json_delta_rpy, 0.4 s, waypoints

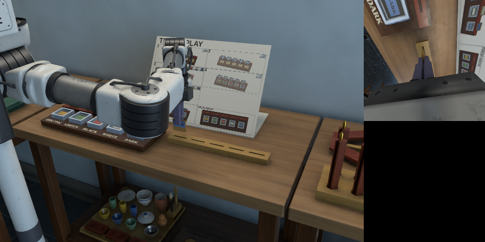R 631 -182 879, 0 0 -100, 99 17 0, 3. Base. Camera -128 -781 1377, 70 54 -46, 59 -80 -4

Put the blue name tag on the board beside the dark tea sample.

{"arm": {"position": {"x": -1.6, "y": 56.1, "z": 20.4}, "rotation": {"roll": 0.1, "pitch": 0.0, "yaw": -0.5}, "grip": 0.00}, "base": {"forward": -0.1, "left": 0.1, "turn_left": 0.0}}
